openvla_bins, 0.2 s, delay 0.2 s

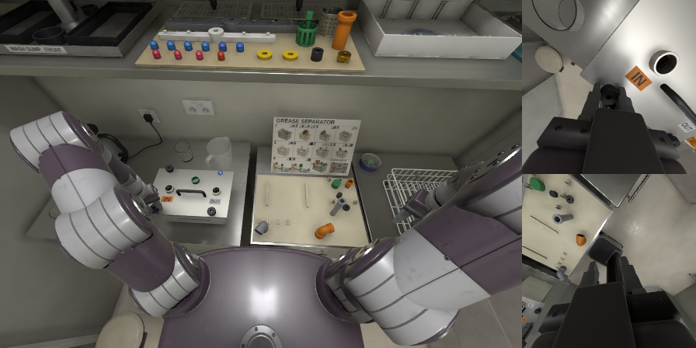R 404 141 561, 0 55 83, 69 60 -40, 42. L -407 132 776, 0 55 83, 88 -40 27, 31. Base. Camera 902, 0 -56 -83

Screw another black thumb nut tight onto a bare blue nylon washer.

128 128 128 128 128 128 114 128 128 128 128 175 198 2 128 128 128
